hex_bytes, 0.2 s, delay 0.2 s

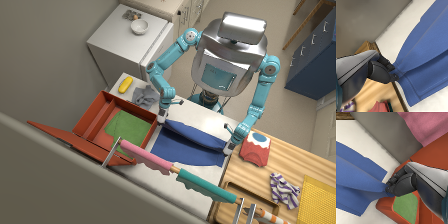R -13 1083 425, 4 100 9, -43 9 -90, 0, tips 16 38 125, 22 52 126, 5 53 125. L 380 1183 273, 7 99 15, 42 -17 89, 2, tips 15 -37 125, 21 -54 126, 5 -54 125. Base. Camera 1278, 1 91 41, 100 -2 0

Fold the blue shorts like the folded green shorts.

8058D98EA835800802FFF8008008008008008008008008007FF7C783C786800800FFF800800800800800800800800800800800800
